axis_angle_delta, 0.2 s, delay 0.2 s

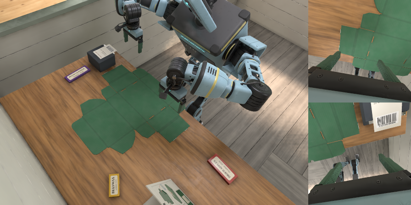R 393 -250 121, 0 0 -100, 0 -100 0, 110. L 529 179 146, 0 0 -100, 0 -100 0, 110. Base. Camera 1019 525 939, -44 -40 -81, -73 67 7

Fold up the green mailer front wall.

right position: 0.0 2.2 -0.4; rotation: -0.06 -0.05 1.00 9.5; gripper: 7.0
left position: 0.5 -1.3 -0.8; rotation: 0.09 -1.00 0.00 1.5; gripper: 8.4
base: 0.0 0.0 0.0
